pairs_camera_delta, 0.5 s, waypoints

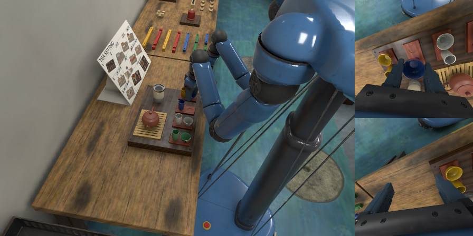R 163 -246 1386, -15 60 79, -41 68 -60, 94. L 67 -111 1237, -11 61 79, -63 57 -53, 44. Base. Camera 985, 8 -68 -73

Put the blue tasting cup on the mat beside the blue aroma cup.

R: position x=+0 y=+0 z=+0 | L: position x=+1 y=+43 z=+60 rotation rx=-5.3 ry=+1.1 rz=-1.5 grip=-5 | base forward=+0 left=+0 turn_left=+0.0
